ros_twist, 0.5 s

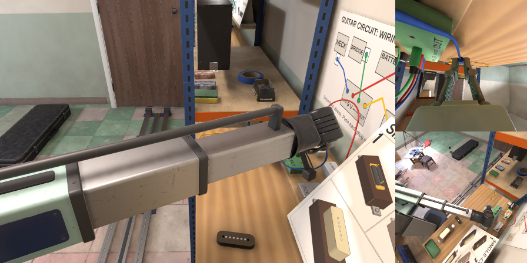R 267 -792 46, 69 -2 -72, -10 99 -12, 11. Base. Camera -258 -369 510, 79 -30 -53, -36 -93 -1

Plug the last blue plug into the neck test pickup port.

twist: {linear: {x: 0.093, y: -0.101, z: 0.084}, angular: {x: -1.41, y: 0.78, z: 0.28}}
gripper: {position: 0.000}
cmd_vel: {linear: {x: 0.000, y: 0.000}, angular: {z: 0.000}}
